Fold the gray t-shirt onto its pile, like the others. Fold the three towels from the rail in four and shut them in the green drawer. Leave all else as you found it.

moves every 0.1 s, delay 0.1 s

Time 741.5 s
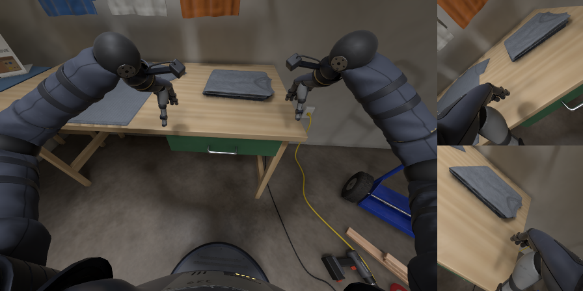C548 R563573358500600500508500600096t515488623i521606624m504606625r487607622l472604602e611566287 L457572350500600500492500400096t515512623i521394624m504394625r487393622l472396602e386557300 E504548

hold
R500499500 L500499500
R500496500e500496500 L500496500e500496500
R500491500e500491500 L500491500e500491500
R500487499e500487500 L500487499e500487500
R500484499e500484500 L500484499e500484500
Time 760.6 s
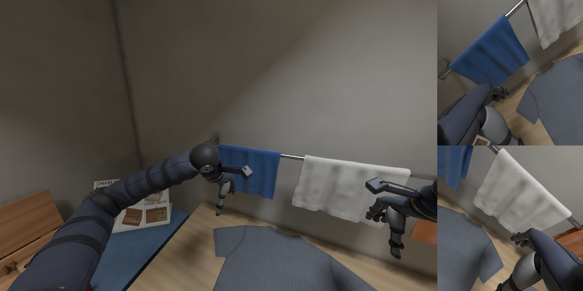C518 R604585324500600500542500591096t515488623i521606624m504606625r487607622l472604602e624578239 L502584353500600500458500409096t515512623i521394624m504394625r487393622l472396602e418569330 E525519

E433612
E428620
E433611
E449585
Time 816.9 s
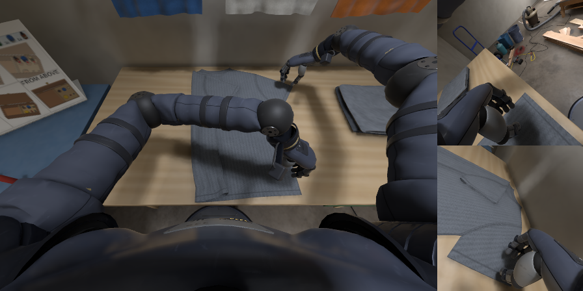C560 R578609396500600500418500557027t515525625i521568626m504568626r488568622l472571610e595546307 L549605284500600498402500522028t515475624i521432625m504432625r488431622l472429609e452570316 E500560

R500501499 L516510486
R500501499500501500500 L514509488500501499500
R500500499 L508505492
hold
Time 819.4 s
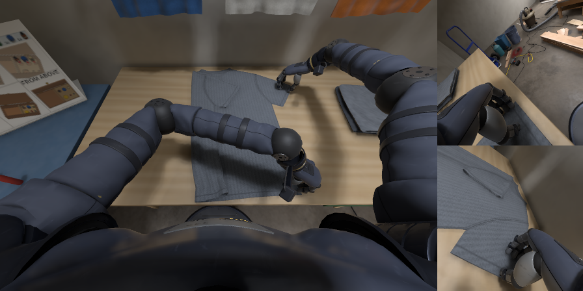C560 R578618395500600500418500557028t515525625i521568626m504568626r488568622l472571610e594551308 L558618277500600496403501524028t515475624i521432625m504432625r488431622l472429609e459575313 E500560

R500504500 L499504500
L500504500t500500501
R500505500t499500500m500501500 L500504500m500499500
Lt500498500i500501500m500501500r500506500l500506500
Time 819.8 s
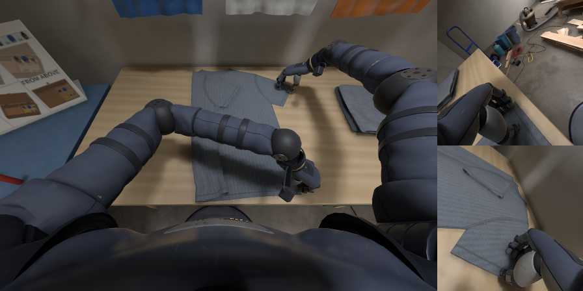C560 R578619395500600500418500557028t515525625i521568626m504568625r488568622l472571610e594552308 L558619278500600496403501524028t515475624i521432625m504432625r488431622l472429609e460575314 E500560

Lt501493499i500504500m500502500r500507500l500507500
Ri500501500 Lm500503500
Lt501496499l500503500
Lr500502500l500503500
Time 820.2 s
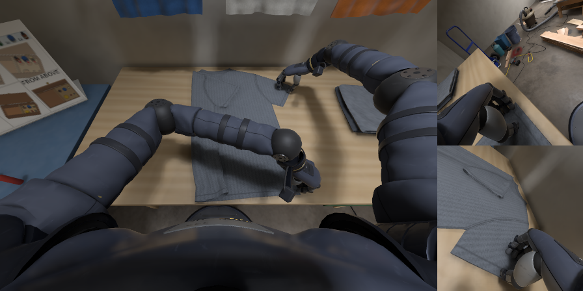C560 R578619395500600500418500557028t515525625i521568626m504568625r488568622l472571610e594552309 L558619278500600497403501524021t515470624i521435625m504434625r488438622l472435609e460575314 E500560

Ri500502500 Lt500501500m500501500r500502500
Rt500505500i500496500m500496500r500496500l500495500 Lt500498500i500502499m500501500
Rt500506500i500495500m500495500r500495500 Lt501489497i500507498m500504499
Rm500495500r500495500l500494500 Lt502478493i500512496m500506498
Rt500506500i500494500m500495500r500495500l500494500 L500504501t503473489i499514495m500508497r500501500
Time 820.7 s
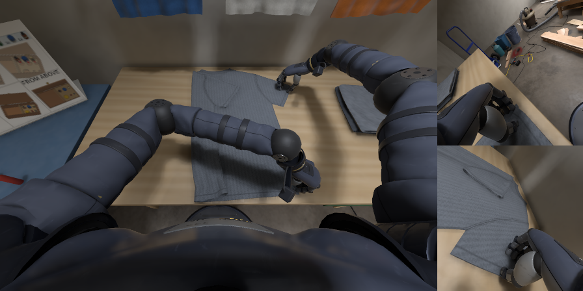C560 R578618395500600500418500557022t515528625i521565626m504565625r488565622l472566610e594552309 L558619278500600496403501524012t515465622i521439624m504437624r488440622l472438609e460575314 E500560

Rt500506500i500495500m500495500r500495500l500494500 Li499511496m500506498r500502500l500502500
Rt500506500i500494500m500495500r500495500l501494500 L500503501m500505499r500502500
Rt500507500i500494500m500495500r500495500l501494500 Lt503482492i500511496m501505499r500502500l500503500
Rt501507500i500494500m500495500r500495500l500494500 L500504501i500512496r500502500
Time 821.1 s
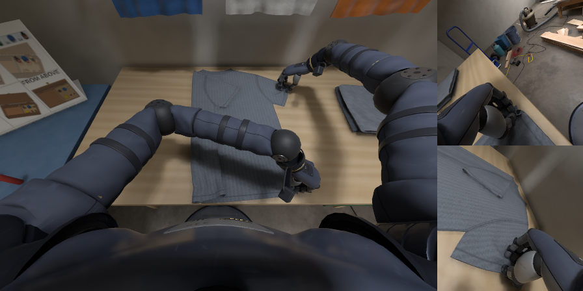C560 R578618395500600500418500557011t514533625i521559626m504559625r488559622l472559610e594552309 L558619277501600496403501524000t516457620i520442623m504442623r488441622l472440609e460575314 E500560

Rt501507500i500493500m500495500r500495500l500494500 Lt503481492i500513496m501505499r500503500l500502500
Rt501508499i500493499m500494500r500494500l500494500 Lm500505499l500502500
R500505500t501509499i500492499m500494500r500494500l500494499 Lt502480491i499514496m500506499r500502500
Rt500504499i500493498m500494499r500494500 Li499515495m500506498r500502500l500502500
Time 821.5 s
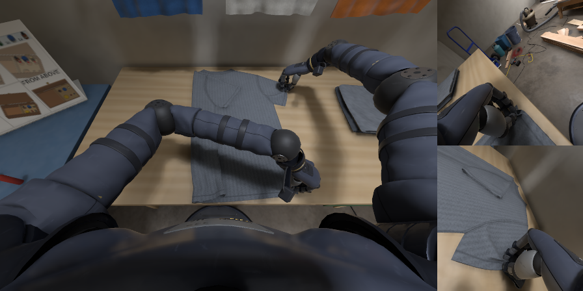C560 R578618395500600501418500557001t515537626i521553626m504554626r488552622l472552610e594552309 L558619278501600496403502524000t516457621i521443624m505443623r488444622l472442609e460575314 E500560

Rm500493499 Lt503479490m500507498r500502500l500502500
Rt502517494i499491496m500495497 Lt503477489i500516494r500502500l500503500
Rt503530488i498485494m501493496 Lm500507498r500502500
Rt505539481i497480491m501491494 L500504501
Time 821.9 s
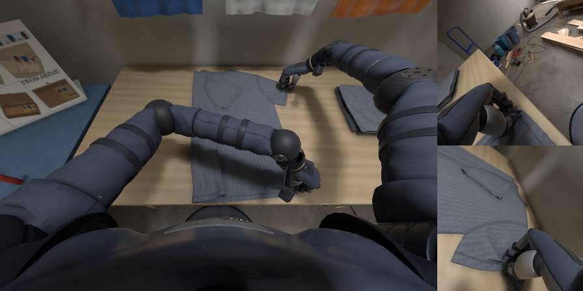C560 R578618395500600501418500557000t514537626i522551626m504550626r488548622l472549609e594552308 L558619278501600496403502524000t516458622i522443625m504445624r488447622l472445609e460575313 E500560

R501505500 Lt502476489i498516494r500502500l501501500
Lt502476488i497517493m500506497l501501500
Rt505537482
Lt502475488i498518493r500501500l500502500
